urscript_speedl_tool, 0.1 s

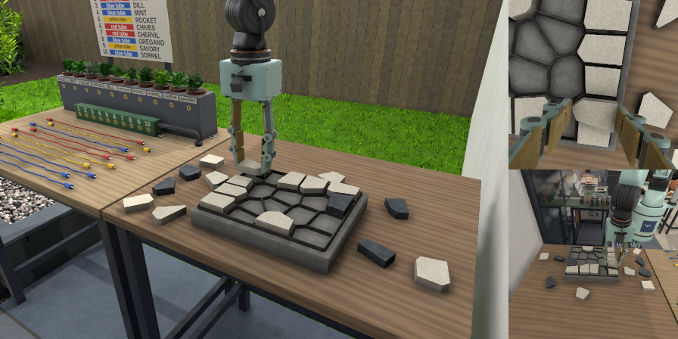R -11 369 805, 0 100 0, -86 0 52, 65. Camera 472, -1 44 90, 100 2 0

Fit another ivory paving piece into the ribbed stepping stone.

speedl(in_tool([-0.004, -0.002, 0.036, 0.00, 0.00, 0.00]), a=5)
rq_move(176)
